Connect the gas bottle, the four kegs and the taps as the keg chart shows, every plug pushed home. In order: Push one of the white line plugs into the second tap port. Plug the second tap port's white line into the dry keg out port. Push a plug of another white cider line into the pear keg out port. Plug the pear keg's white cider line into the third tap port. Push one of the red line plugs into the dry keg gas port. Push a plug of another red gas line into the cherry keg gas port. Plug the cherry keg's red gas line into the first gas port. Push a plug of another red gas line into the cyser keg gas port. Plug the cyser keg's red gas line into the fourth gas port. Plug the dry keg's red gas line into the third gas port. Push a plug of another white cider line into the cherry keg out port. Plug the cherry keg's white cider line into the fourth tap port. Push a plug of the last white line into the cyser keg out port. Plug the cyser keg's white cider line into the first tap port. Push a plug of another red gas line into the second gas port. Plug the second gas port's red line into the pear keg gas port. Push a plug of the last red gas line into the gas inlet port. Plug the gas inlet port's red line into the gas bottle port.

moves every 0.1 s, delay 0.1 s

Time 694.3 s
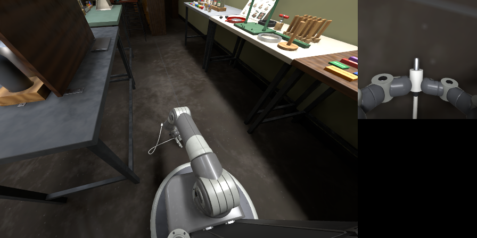C551 R501776415533593514542498409010t500480657i530614666m500514659r470625656e502628358

Ri500499501r500492507
Rr500493506
hold
hold
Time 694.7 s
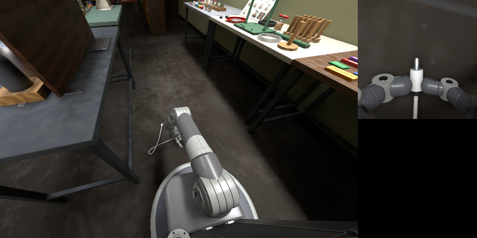C551 R501776415533593513542498409010t500481657i530609670m500514659r470625656e502629358

hold
R500503499i500499500
R500500499
R501495500
R501489500i500495503r500493506
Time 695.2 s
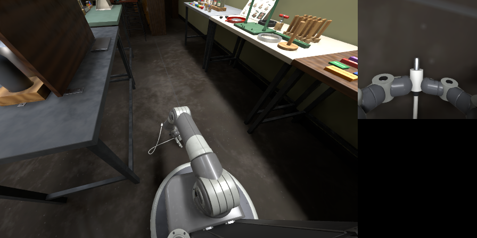C551 R501775415533593514542499409010t500481657i530607670m500514659r470624658e502628358

R500482501i500493504r500492506
R499478500t500511494i500493504m500482490r500492506
R500477500t500507496i500494503m500487494r500492506
R500480500t500506497i500496502m500490495r500492505
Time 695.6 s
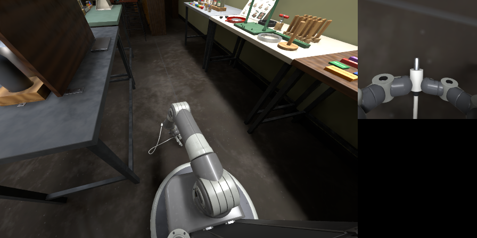C551 R501767415533593516542501409010t500481658i530601674m500514659r470614665e501619358

R500486500i500497501r500492505
R500493500t500506497i500498501r500492505
Ri500498501r500492505
Ri500498501r500492505
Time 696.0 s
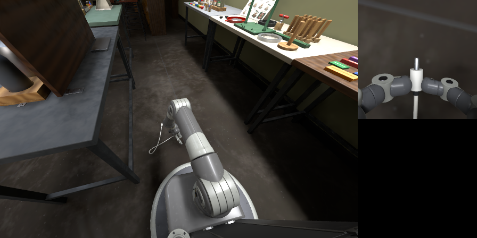C551 R501762415533593517542501409011t500481658i530597676m500515660r470605671e501613358

Rr500495503
hold
hold
R500487500
